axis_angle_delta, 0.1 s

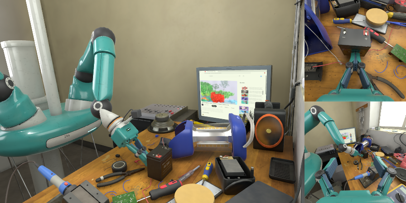R 420 -331 1023, 42 90 -7, 90 -43 -6, 96. L 609 -36 788, 74 3 -67, 3 -100 0, 0. Camera 954 -471 1101, -56 80 -23, 83 56 -9

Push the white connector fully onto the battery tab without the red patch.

right position: 0.0 0.0 0.0
left position: -0.4 0.7 0.5; rotation: 0.00 0.31 0.95 3.7; gripper: 1.5
